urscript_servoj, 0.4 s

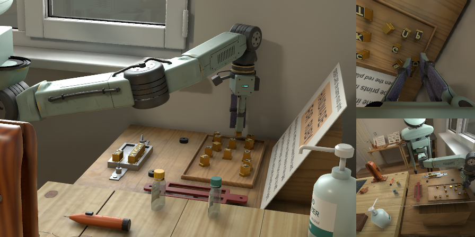R joints 15 102 -83 64 -83 102 -137, 825 194 61, 0 0 -100, -12 99 0, 18. Torso joints 575. Base. Camera 635 -1395 585, 1 95 -31, 100 0 4
servoj([0.2588, 1.7717, -1.4403, 1.1148, -1.4413, 1.7745, -2.3833])
rq_move(218)
set_torso([0.575])
set_base([0.000, 0.000, 0.0000])

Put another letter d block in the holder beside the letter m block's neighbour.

servoj([0.3851, 1.8147, -1.3924, 1.3291, -1.3694, 1.7955, -1.9719])
rq_move(226)
set_base([0.000, 0.000, 0.0003])
